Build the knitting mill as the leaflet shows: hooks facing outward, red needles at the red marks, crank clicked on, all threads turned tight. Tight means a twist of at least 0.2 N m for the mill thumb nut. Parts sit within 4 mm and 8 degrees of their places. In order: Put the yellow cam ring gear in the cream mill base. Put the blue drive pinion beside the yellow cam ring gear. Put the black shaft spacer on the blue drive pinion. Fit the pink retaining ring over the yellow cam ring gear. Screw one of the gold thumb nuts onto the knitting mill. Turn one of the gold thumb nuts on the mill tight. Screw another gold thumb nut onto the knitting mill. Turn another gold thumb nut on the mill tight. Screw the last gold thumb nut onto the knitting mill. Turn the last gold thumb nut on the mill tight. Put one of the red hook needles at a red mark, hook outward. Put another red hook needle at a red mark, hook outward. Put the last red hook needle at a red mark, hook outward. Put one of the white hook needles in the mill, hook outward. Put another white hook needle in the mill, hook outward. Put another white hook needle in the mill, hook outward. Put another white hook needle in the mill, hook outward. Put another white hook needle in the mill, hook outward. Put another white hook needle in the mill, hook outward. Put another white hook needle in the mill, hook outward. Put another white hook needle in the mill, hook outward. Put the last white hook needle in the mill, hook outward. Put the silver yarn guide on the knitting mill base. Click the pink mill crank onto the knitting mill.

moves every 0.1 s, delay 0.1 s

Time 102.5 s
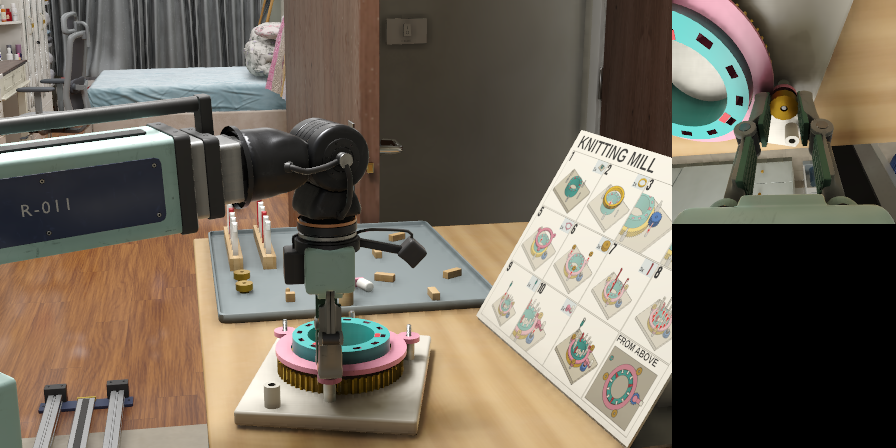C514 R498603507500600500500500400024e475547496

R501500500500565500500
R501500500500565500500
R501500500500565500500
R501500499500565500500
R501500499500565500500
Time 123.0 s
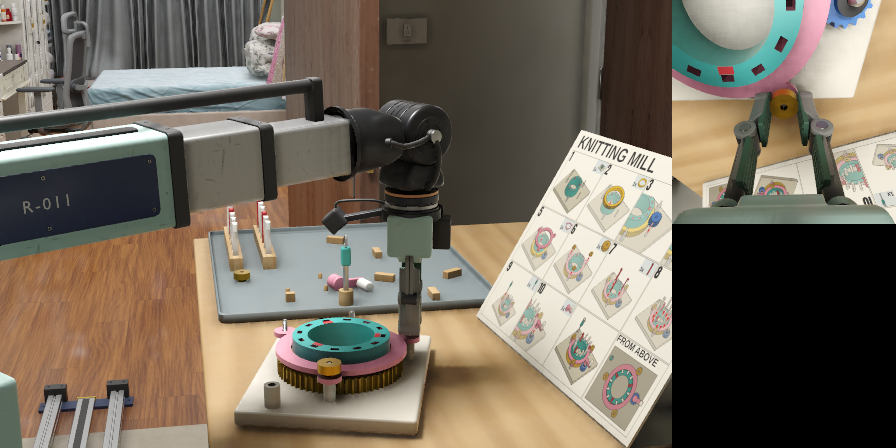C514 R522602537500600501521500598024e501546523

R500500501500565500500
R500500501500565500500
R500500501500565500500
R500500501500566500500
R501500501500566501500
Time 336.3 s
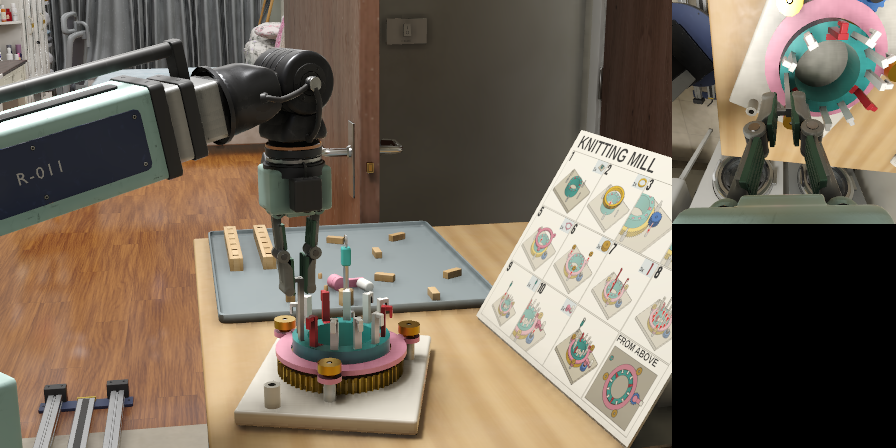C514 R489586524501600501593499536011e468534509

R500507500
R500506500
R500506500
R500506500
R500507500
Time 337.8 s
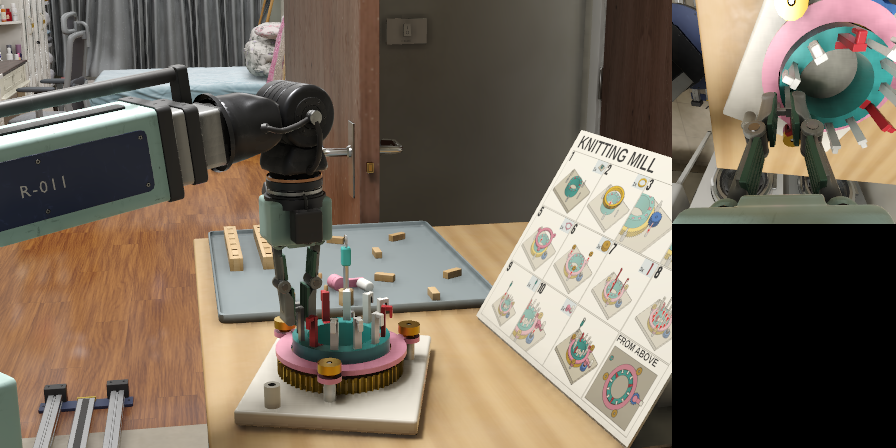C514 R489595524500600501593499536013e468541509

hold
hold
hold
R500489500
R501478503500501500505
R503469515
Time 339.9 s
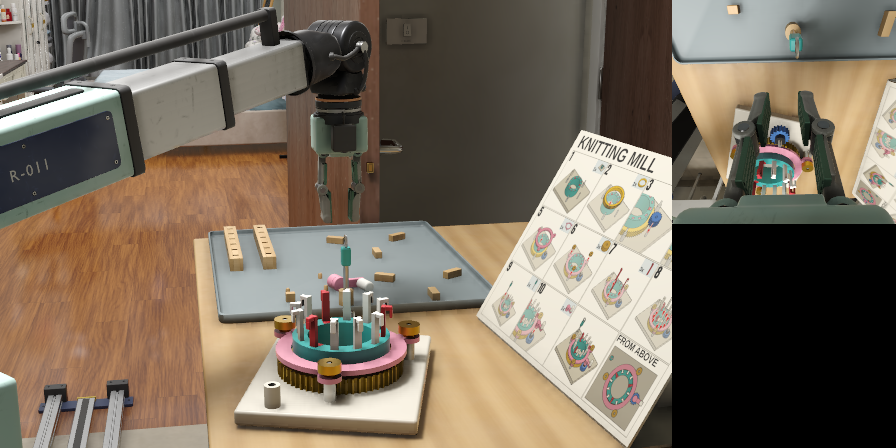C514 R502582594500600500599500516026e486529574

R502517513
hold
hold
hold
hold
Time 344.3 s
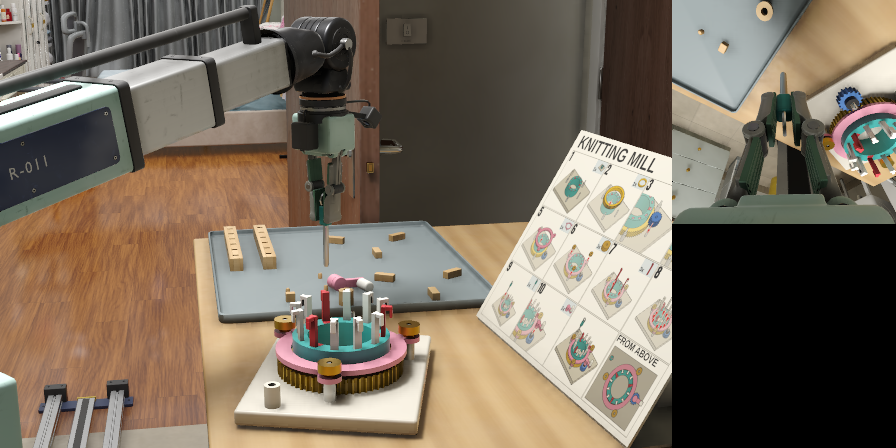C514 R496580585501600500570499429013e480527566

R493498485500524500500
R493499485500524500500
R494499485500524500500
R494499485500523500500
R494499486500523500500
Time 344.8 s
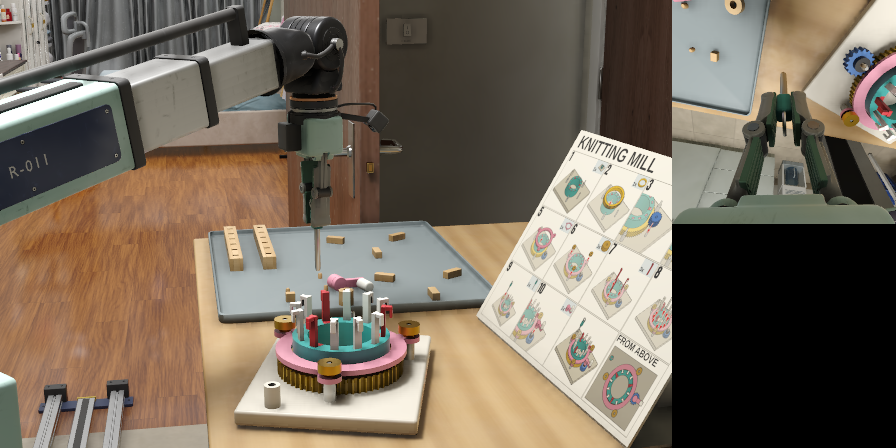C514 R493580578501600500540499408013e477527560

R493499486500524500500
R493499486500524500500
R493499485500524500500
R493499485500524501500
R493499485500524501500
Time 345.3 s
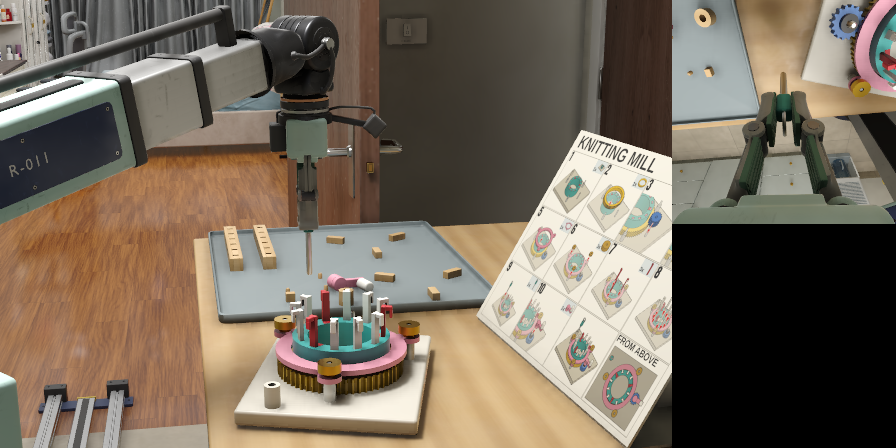C514 R490579572501600500505500400013e474527554

R493499486500523500500
R493499486500523500500
R494499486500524500500
R494499486500524500500
R494498485500524500500
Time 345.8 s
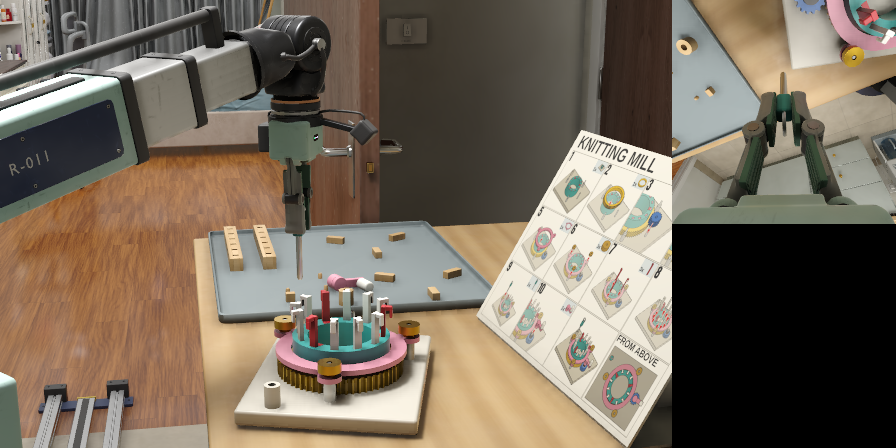C514 R487579566500600500470500405013e472527548

R493498485500524500500
R493499485500524500500
R493499486500524500500
R493499486500523500500
R493499486500523500500
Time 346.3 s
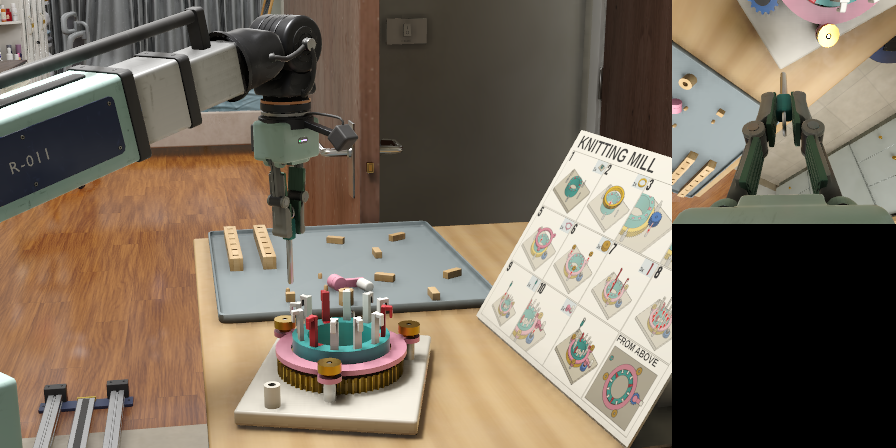C514 R484578559500600500438500422013e468527542

R493499485500524500500
R494499485500524500500
R494499485500524500500
R494499486500524500500
R493499486500524500500
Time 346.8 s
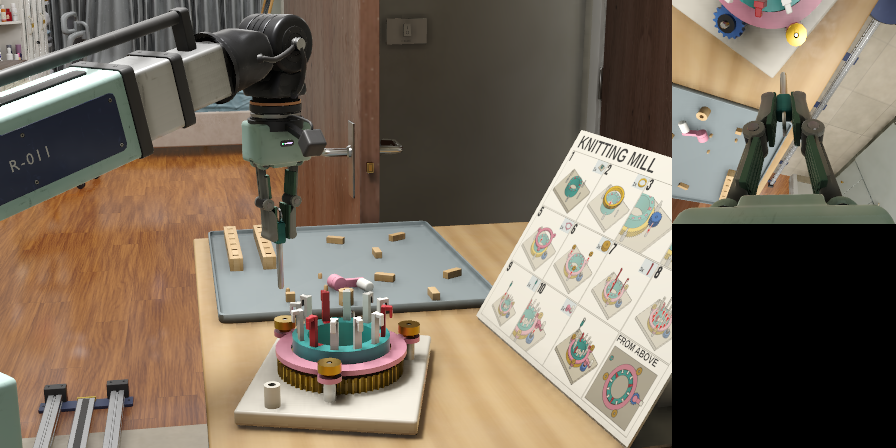C514 R482578553500600500414500449013e465526536

R493499486500523500500
R494500487500523500500
R494500488500524500500
R495501489500524500500
R495501489500524500500
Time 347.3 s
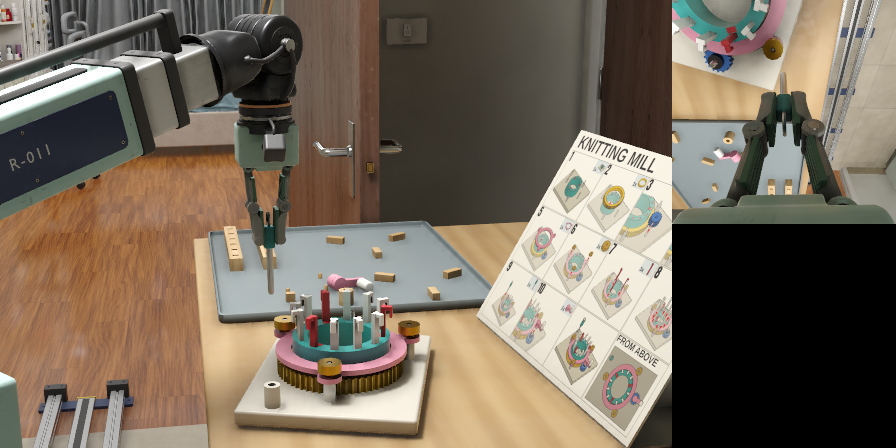C514 R479578547500600500402500483013e463526530

R496502490500523500500
R496504491500522500500
R495510490500516500500
R494516488500509500500
R495514491
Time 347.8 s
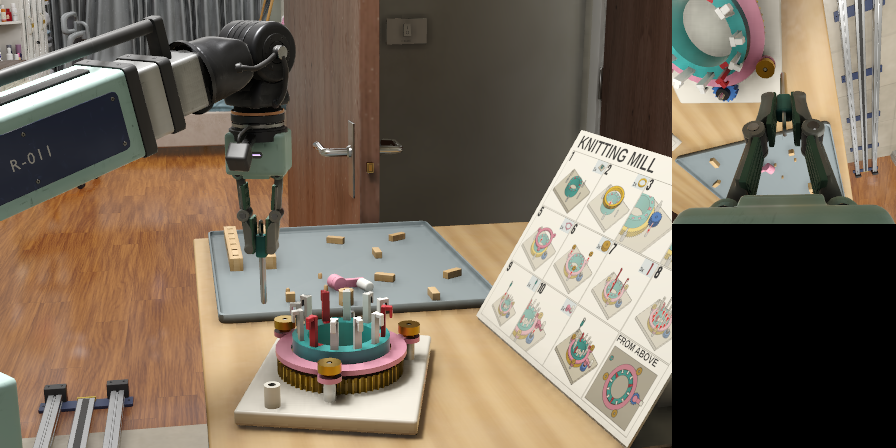C514 R477580543500600500401500514013e460528526

R498508495500501500500
hold
hold
hold
B499499500
B495493500
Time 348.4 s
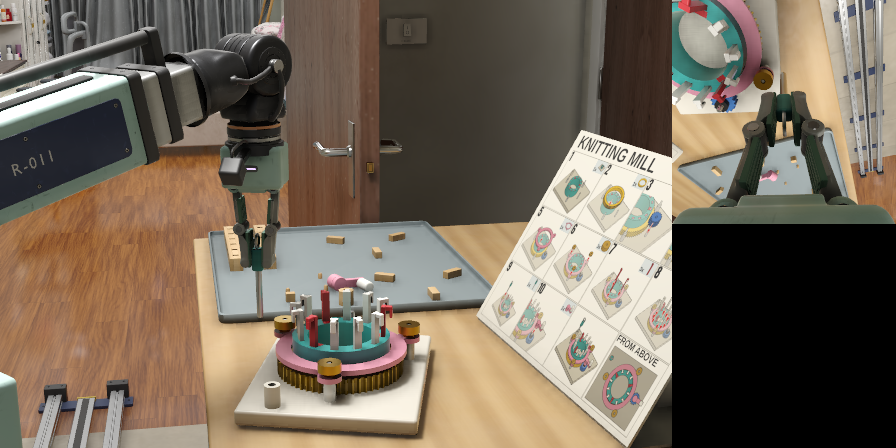C514 R476583541500600500401500515013e459531523

B486482500
B475471500
B468462499
B466457499
B466458499
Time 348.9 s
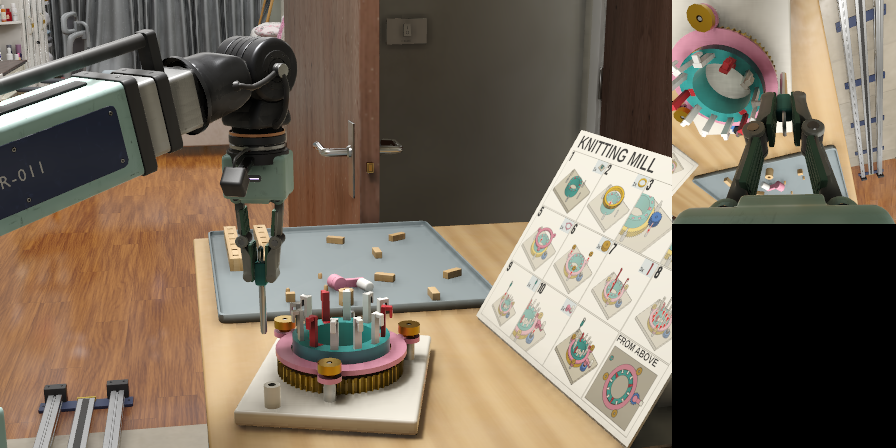C514 R479583523500600500401500515013e461531509

B469463500
B476471500
B485482500
hold
hold
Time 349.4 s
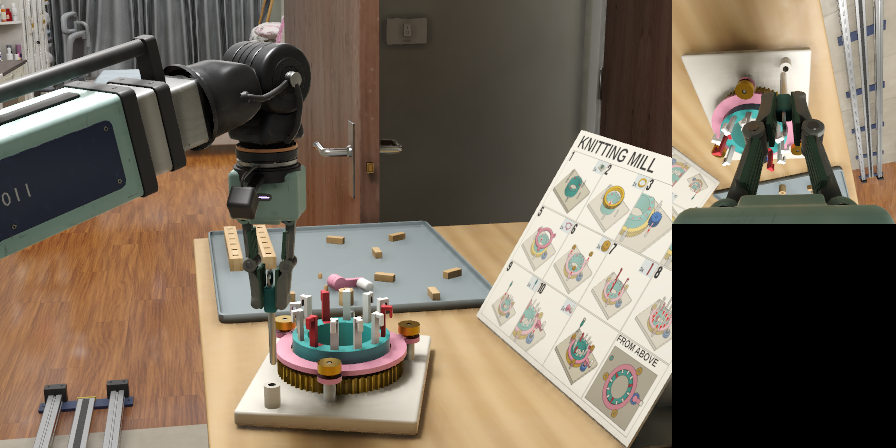C514 R483583502500600500401500516013e465531485

hold
hold
hold
hold
R500501500
R500503500
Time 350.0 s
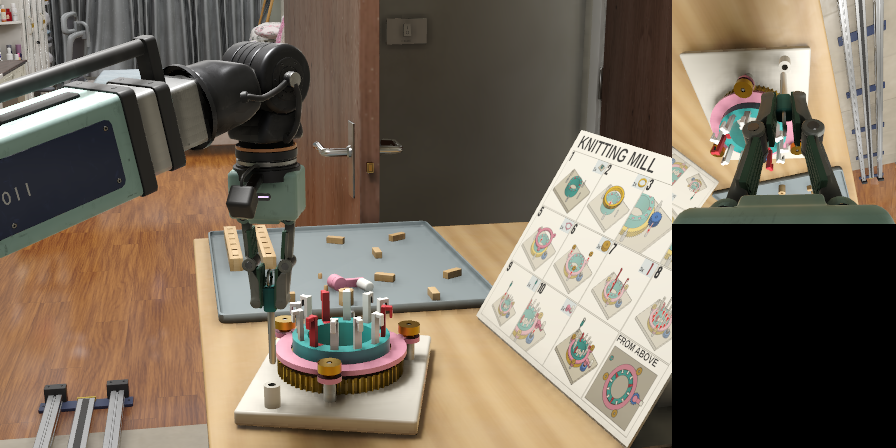C514 R482583503500600500401500516013e465531486

R500505501
R499506501
R499506501
R499507501
R500507501
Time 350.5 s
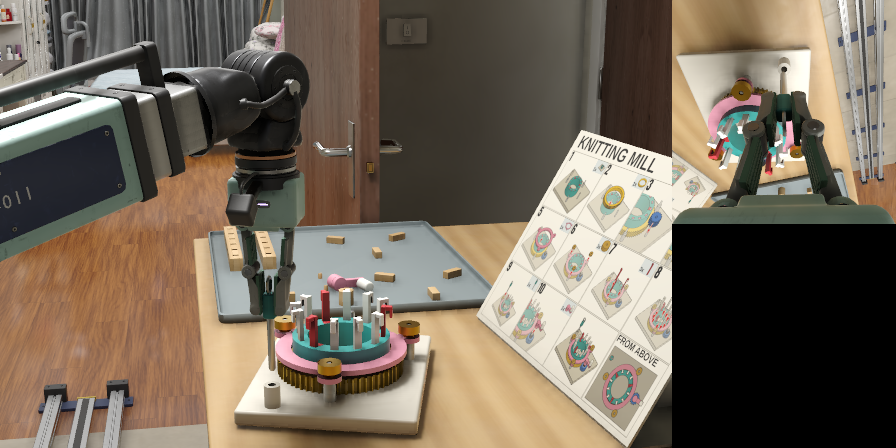C514 R482585503500600500401500516013e465533486

R500507500
R499507500
R499507500
R499507501
R500506501
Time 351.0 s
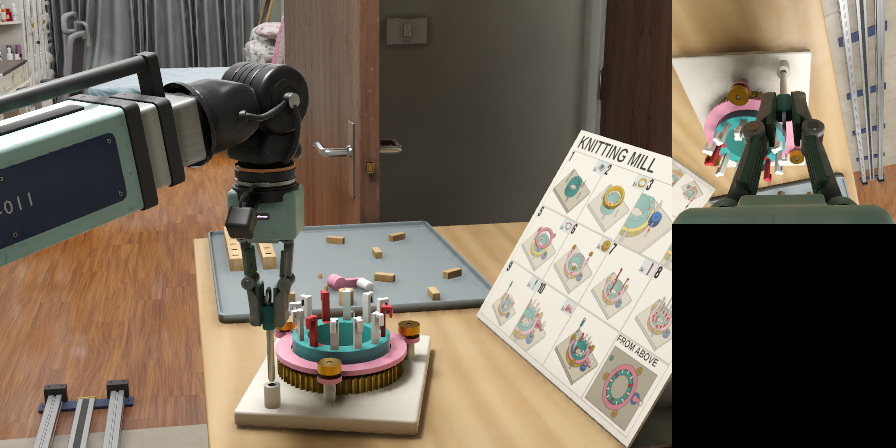C514 R482588503500600500401500516013e465535486

R500506500
R500506500
R500507500
R500507500
R500506500
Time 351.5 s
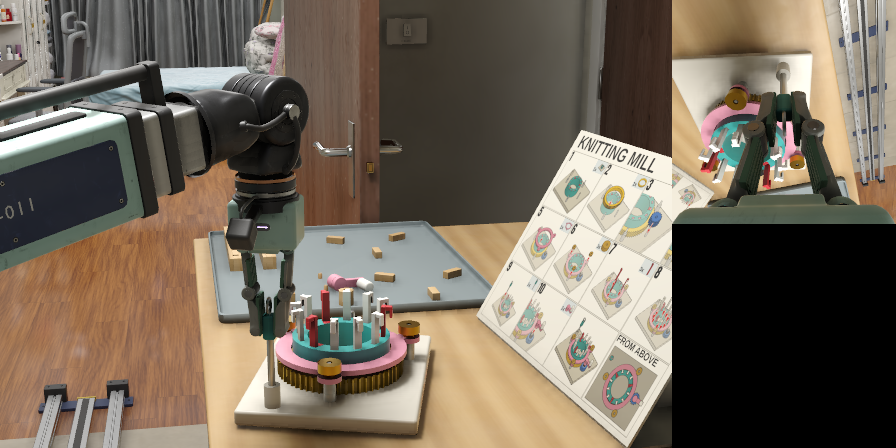C514 R482591504500600500401500516013e465537486

R500506500
R500506500
R500506500
R500506500
R500506500500500500510
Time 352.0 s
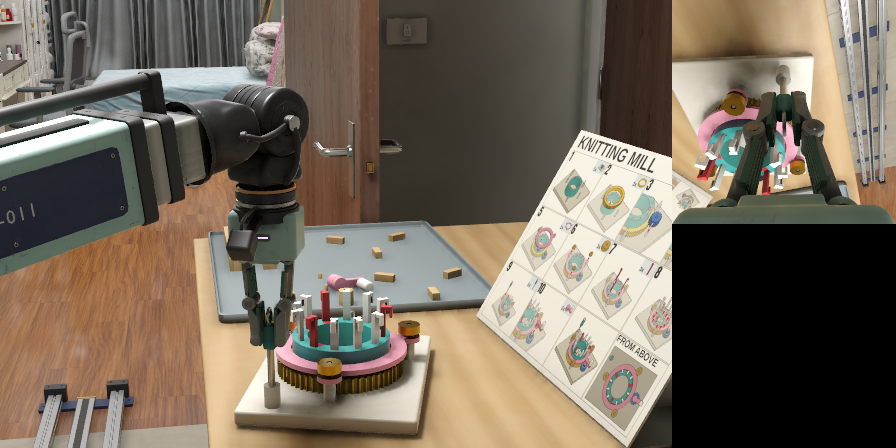C514 R482594504500600500401500516013e465540486

R500505500500500500509
hold
hold
hold
hold
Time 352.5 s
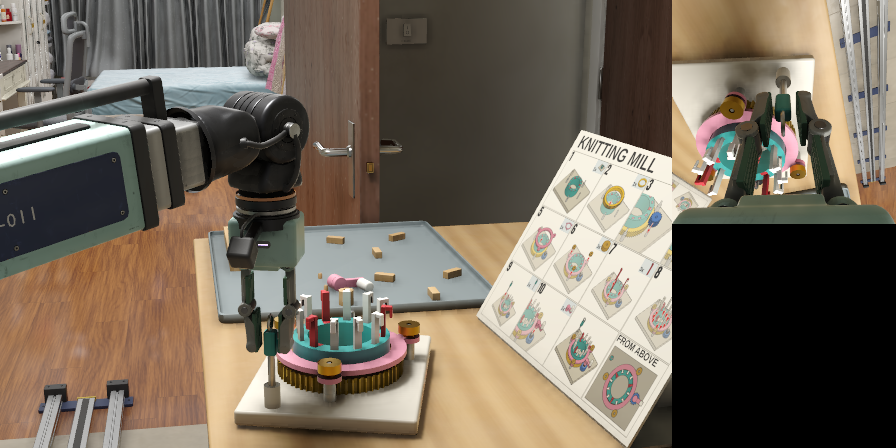C514 R482595504500600500401500516022e465541486

hold
R500488500
R500476501
R502462508
R504457518501499501540
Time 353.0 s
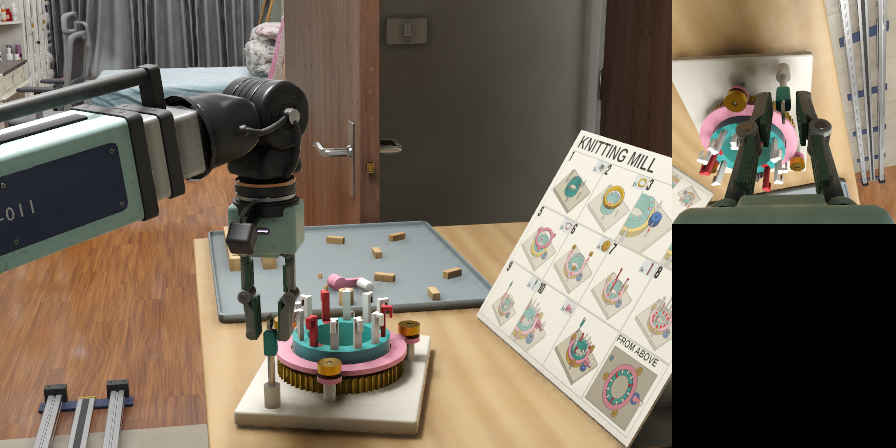C514 R482590504500600500401500516022e465538486

R507466534505496503540
R510481548509492506540
R512496559511489507528
R513505563512489507500
R513509565512490506500
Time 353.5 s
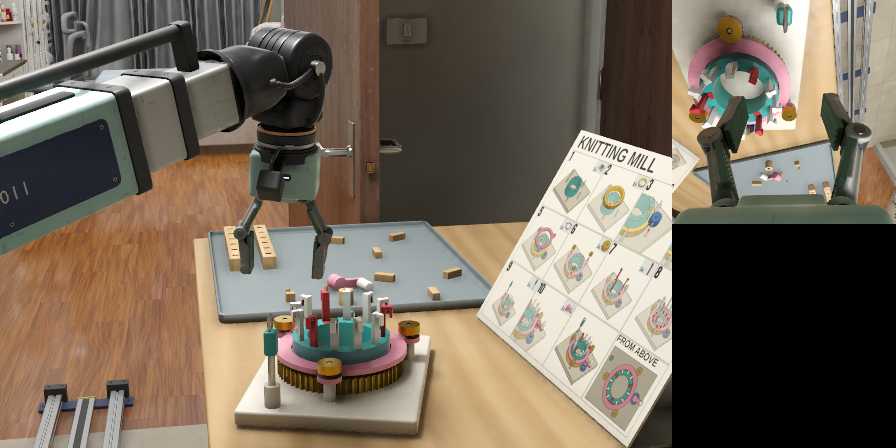C514 R486580522493599510400493506067e471528496

R513511565512490505500
R513512565513490505500
R513512565513490505500
R513511564513491505500
R514511564513491504500
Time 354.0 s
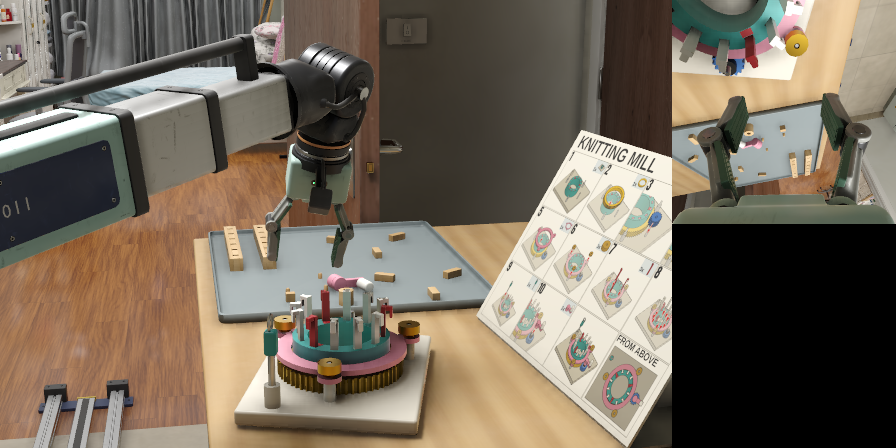C514 R491585550483595525402485489067e483533515

R514511564514491504500
R513511565514491503500
R513511565514491503500
R513512565514491503500
R514511564514491503500
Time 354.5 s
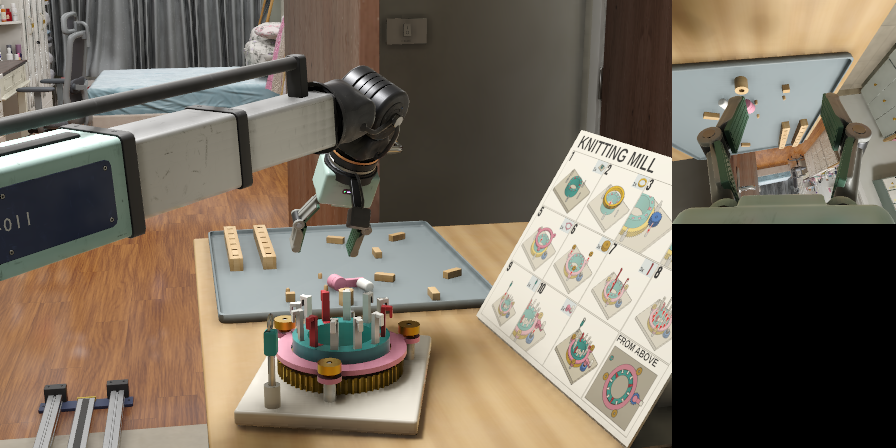C514 R497590578473587540405484472067e495541534

R514512564514492502500
R513512564515492502500
R513514563515492502500
R512519559514493501500
R511525552513494501500
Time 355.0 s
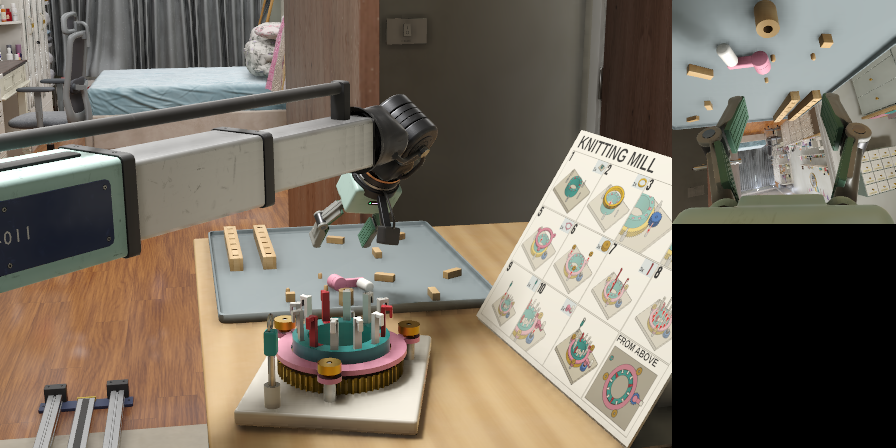C514 R502595606464576553411488457067e506551554

R507530537509496501500
R505530521
R502522509
hold
hold
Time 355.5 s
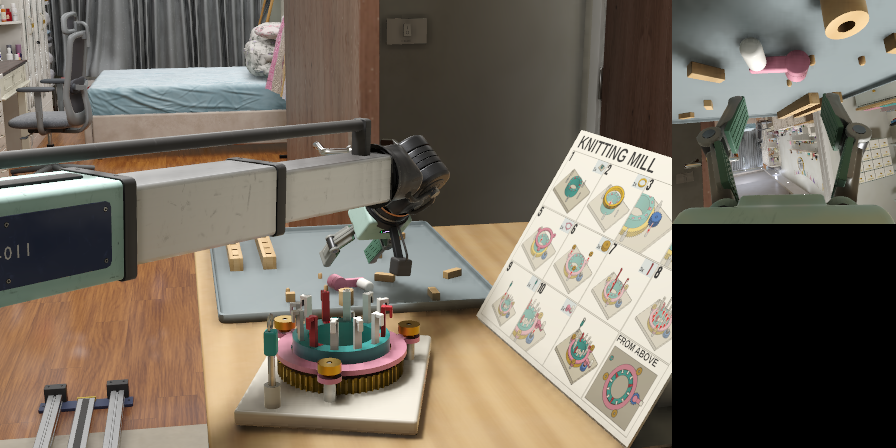C514 R505606618460570559413491452067e512564565

hold
hold
R500508500
R500515500
R500519500
R500517500
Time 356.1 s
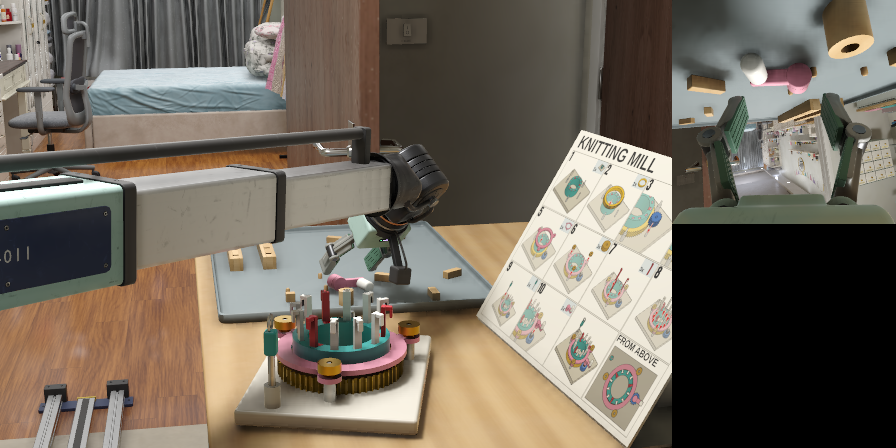C514 R505610618460570559413491452067e512567565

R500512500
R500508500
R500504500
hold
R500501500500500500460
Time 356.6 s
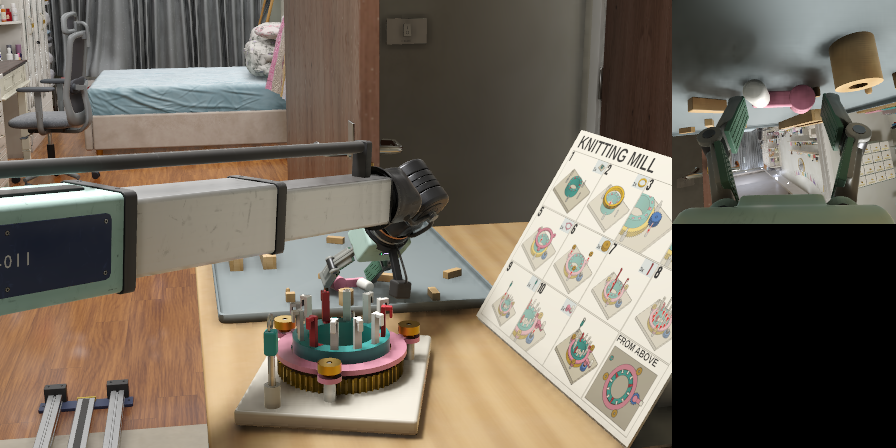C514 R505614618460570559413491452067e512571565

R500500500500500500460
R500500500500500500460
R500500500500500500460
R500500500500500500490
R500500500500500500490
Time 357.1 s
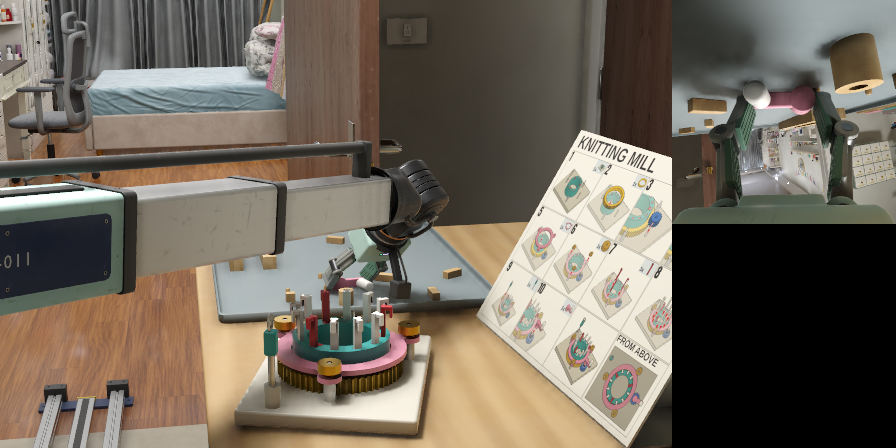C514 R505614618460570559413491452054e512572565

R500500500500500500490
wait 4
R500489500
R500477499500500499500
R499469492500500497500
R498469485499499493500
R499475481498497488500
R499484481497496483500
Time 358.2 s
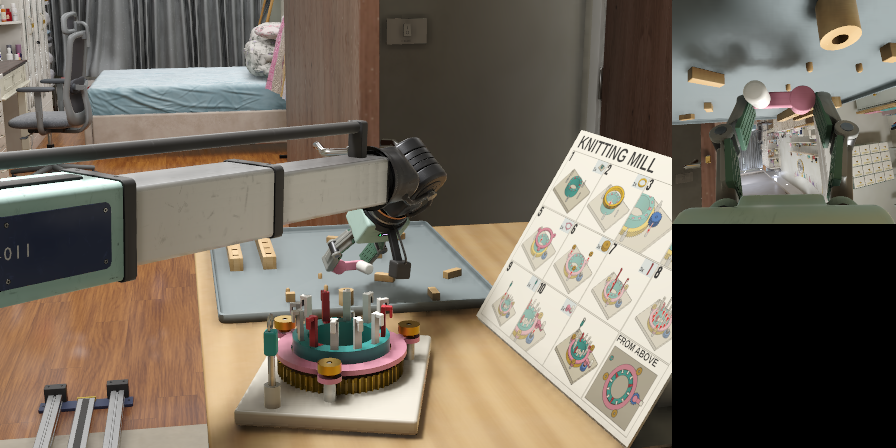C514 R505606616463572559413494452054e511563563

R500490481496495479500
R500494479495494478500
R499494476494494478500
R499494475494494479500
R499495474493494479500
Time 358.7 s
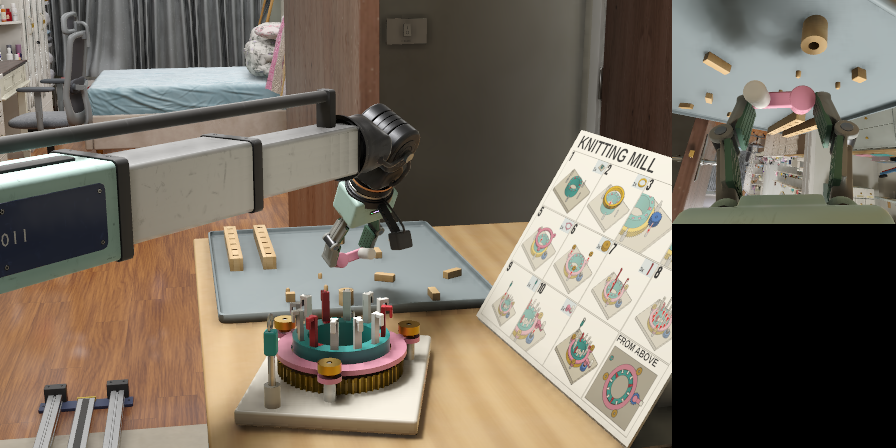C514 R505600607481583552418516445054e500553558

R499496473492493479500
R499495473491493480500
R499495474491493480500
R499495474490493480500
R499495474489492481500
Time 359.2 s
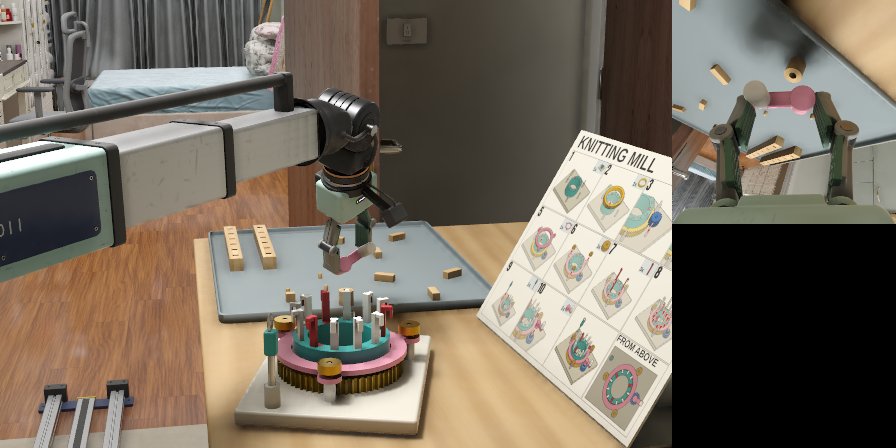C514 R504598596504591541432532434054e488547552

R499495473489492481500
R499495473488492482500
R499495473488493482500
R499494473487493482500
R499494474486493483500
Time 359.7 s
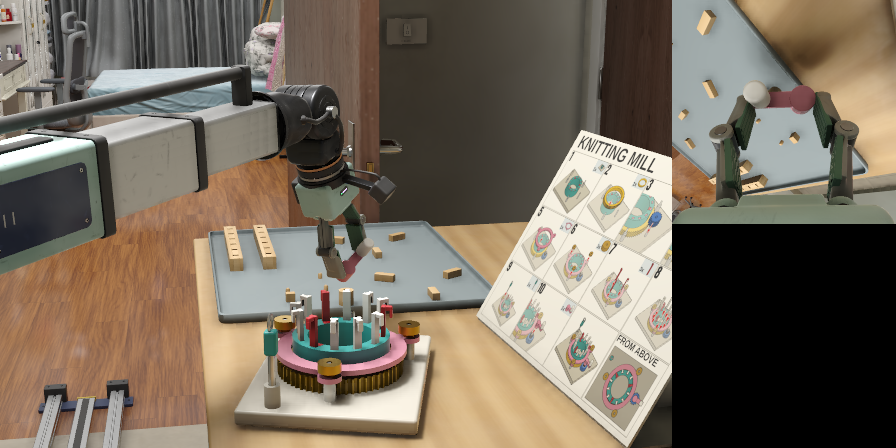C514 R504596584526593528451537421054e476545547

R499494474485493484500
R499494473485493484500
R499494473484493484500
R499494473484493485500
R499495474483494485500
